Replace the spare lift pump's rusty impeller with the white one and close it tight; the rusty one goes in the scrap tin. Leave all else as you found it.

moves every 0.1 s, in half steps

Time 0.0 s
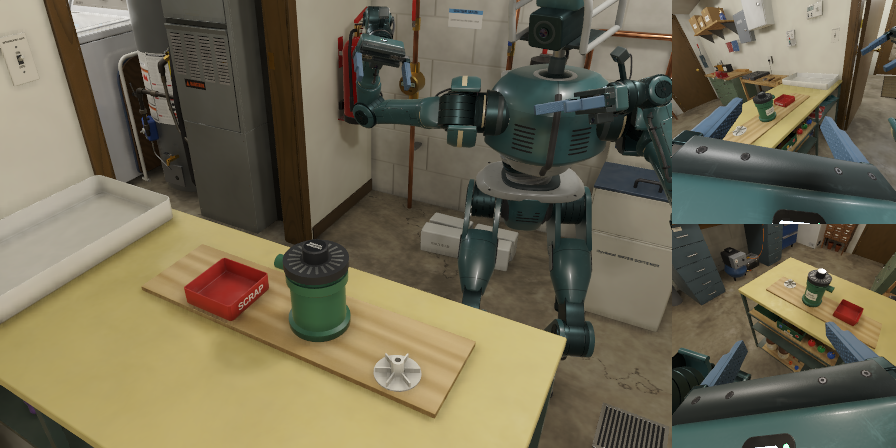C532 R523605571502550413405474482110e519647644 L601602509402507483487537592110e683663496

hold
B502499499
B506495495
B512489489
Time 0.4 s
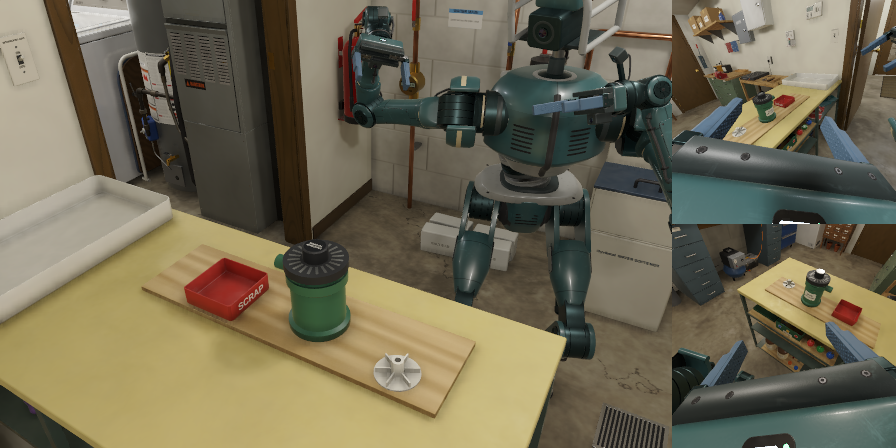C532 R522605571502550413405473483110e518647644 L599602508402507484488537592110e682663495

B518483484
B523478480
B528474476
B532470471
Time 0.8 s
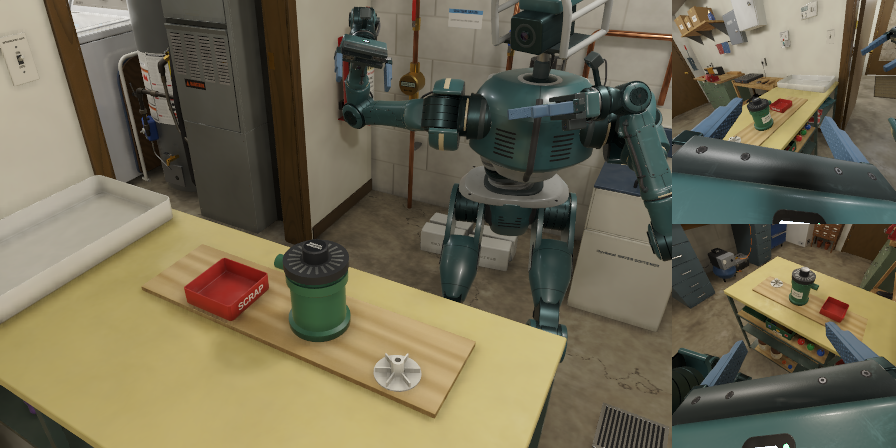C532 R509605570496550413404473489110e511647643 L582602503401507490493537593110e666663485

B536466468
B538463466
B540462464
B541462463
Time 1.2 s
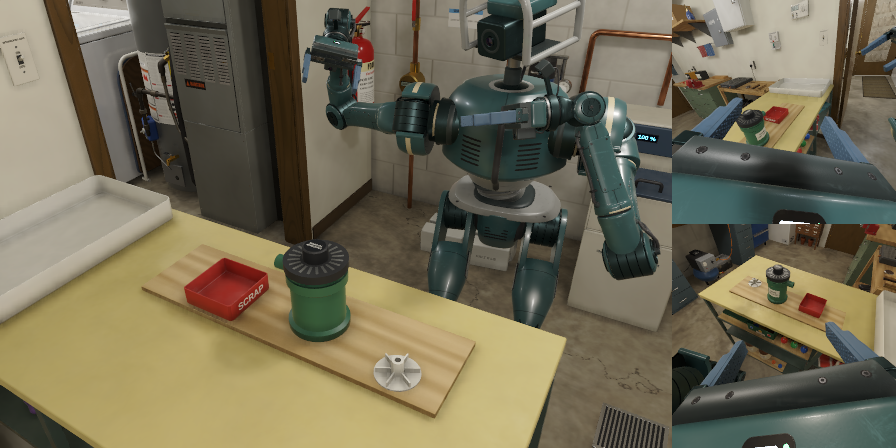C532 R488605570487550414404474499110e498647643 L553602496400507500503537593110e637663470

B541462464
B539463466
B536464467
B534467469
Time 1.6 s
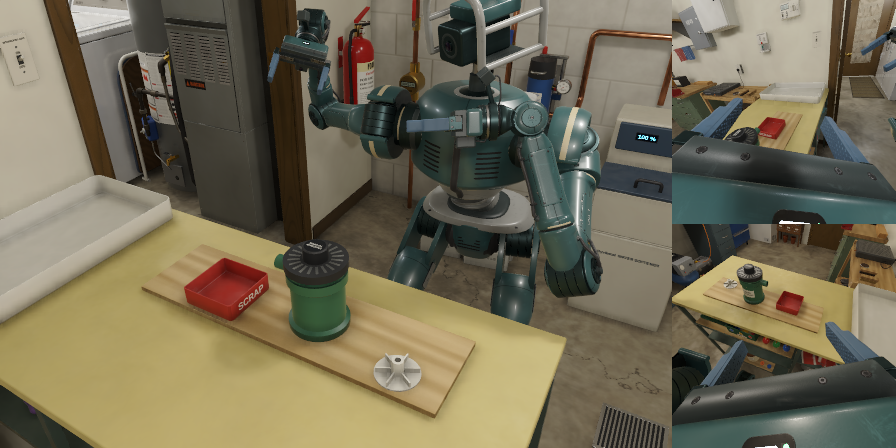C532 R468605572478550416404474509110e485647643 L525602491401507511513537592110e604663457

B531471472
B527475476
B522479480
B517484485
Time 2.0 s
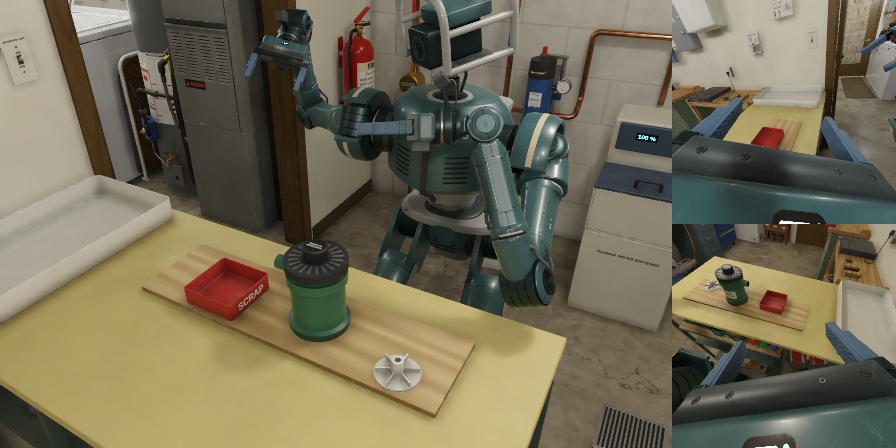C532 R454605575473550418405474516110e476647645 L506602490402507517519537591110e581663450

B512490490
B505496496
hold
hold
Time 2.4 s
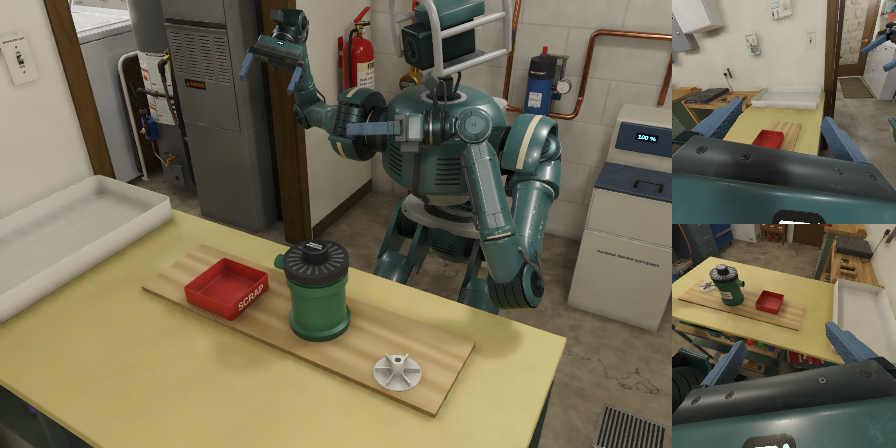C532 R452605575472550418405474517110e473647645 L503602490402507519520537591110e575663448

hold
hold
R499508480500498498462 L491514485476502488500
R498518454501498496500 L481530469451508474500
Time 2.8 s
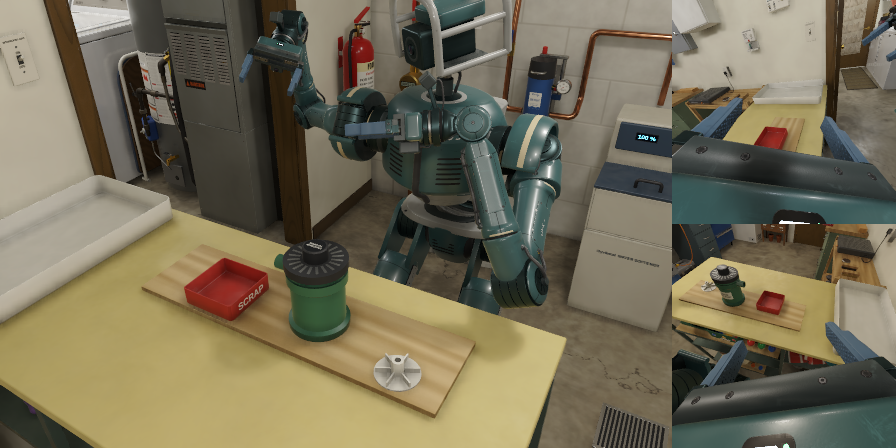C532 R452606572473550418405475516110e473647645 L502604488403515518523546586110e577661447

R498528425501496494500 L472544452431516461500
R495536410501496494500 L468550442417524453500e506412473
R496540401501494492500 L468552438413534450500e493412481
R496540399501494492500 L470552438417544449500e480416491
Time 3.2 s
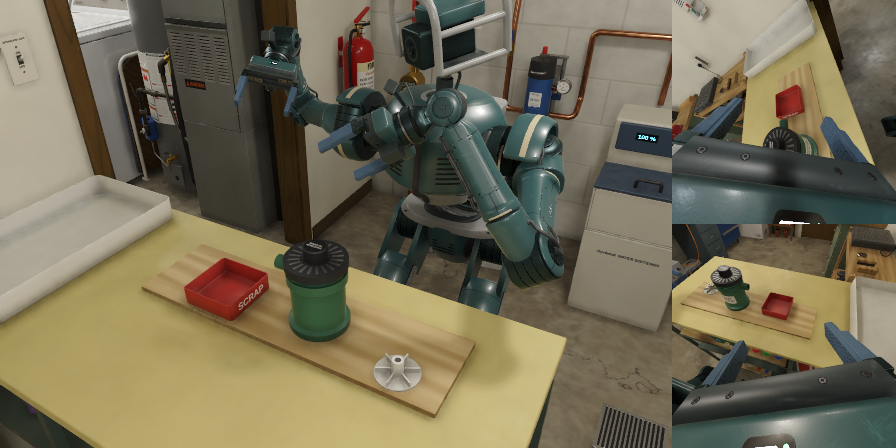C532 R451613553479552418403480512103e469644644 L495615476419557516558571540110e578644441

R496538401501494492500 L473550437424552448500e468422501
R496538401501496492500 L476548439430558447500
R496540399501496492500 L474548439438566445500e472396513
R497540397501494492500 L475548437446572442500e479382520
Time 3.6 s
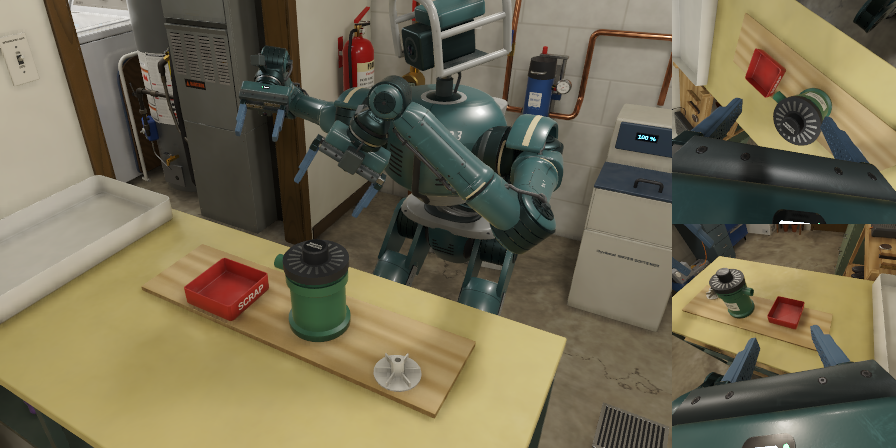C532 R449622532485554418401485509072e459636639 L489626464455589510585546475110e572625443

R498538399501494492500 L477544435458574442500e460384539
R495540397501494492500 L478540441467576445500e440398556
R493540398501496492500 L484530450478562455500e441428558
R495538397501496492500 L488518463487544468500e448454551
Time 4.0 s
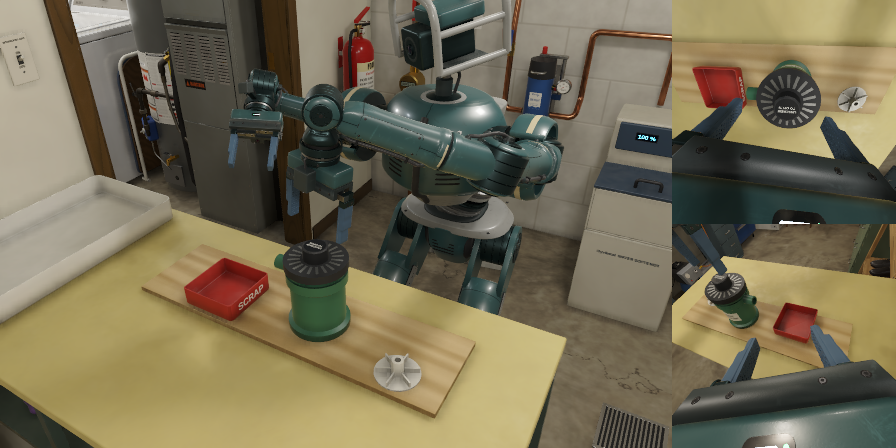C532 R448630510491556418400492504072e444630625 L485633453493600502570507429110e561604453

R498538399501496492500 L492512479493526481500e463480534
R496538399501496492500 L496508488496514490500
R494536404501496492500 L497504494499506496500
R496532412501496492500
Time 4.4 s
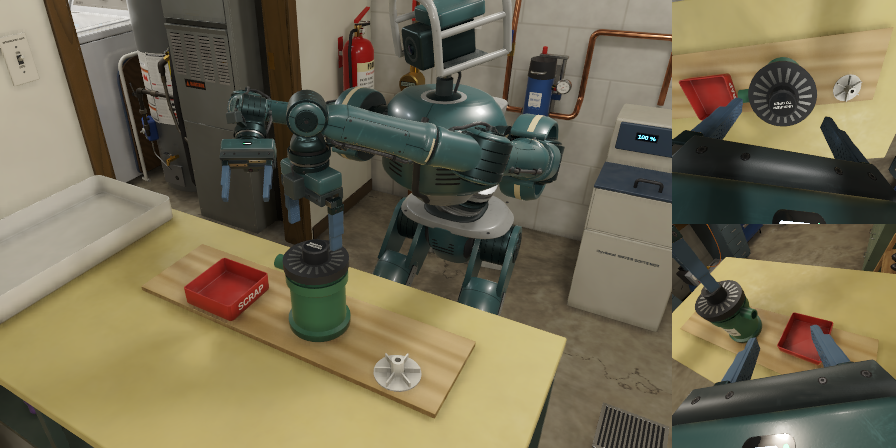C532 R447638489498557418400498501072e433629606 L485634450500600501563500422110e556602458

R495524434499496494500
R497516456
R498508474
R498506486500500500500
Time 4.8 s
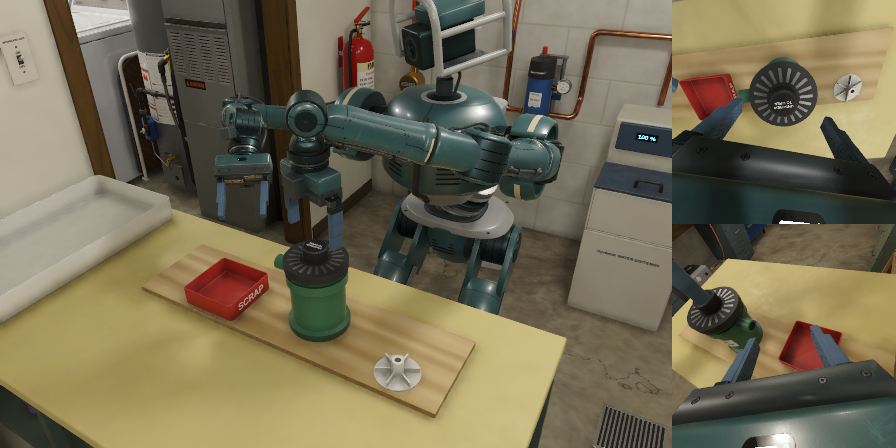C532 R446641481500557418400500499072e429630596 L484635450500600501563500422110e556602458

hold
R500500498
hold
hold
L500518502498494500460
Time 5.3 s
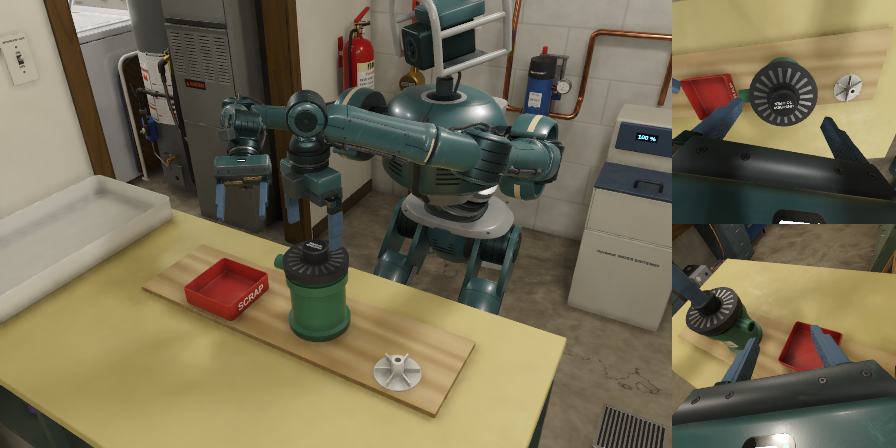C532 R446641480501557418400500499072e429630595 L484635450500600500563500422109e556602458

L501536504498488500460
L500544502500488500463
L502540500500492500500
L502536500
